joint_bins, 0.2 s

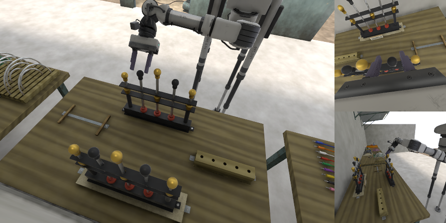R joints -4 110 86 96 115 95 -92, 750 -367 1138, 71 2 -70, 2 -100 0, 50. Torso joints 663. Base. Camera 1246 -110 1556, -61 -15 -78, -31 95 5

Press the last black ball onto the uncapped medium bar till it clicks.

129 128 122 119 116 130 136 26 128 128 128 128
